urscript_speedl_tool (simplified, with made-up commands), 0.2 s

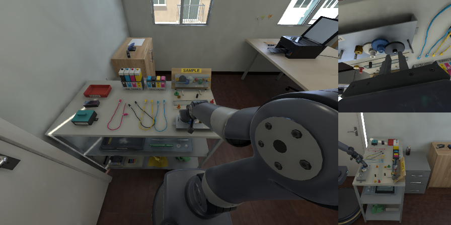R 103 520 414, -8 84 54, -99 0 -14, 22. Base. Head 0 50. Camera 594, 0 77 64, 100 0 0

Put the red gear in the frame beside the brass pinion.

speedl(in_tool([-0.105, -0.134, -0.007, 0.14, 0.00, 0.21]), a=5)
rq_move(205)
set_base([0.000, 0.000, 0.00])
set_head([0.00, 0.00])
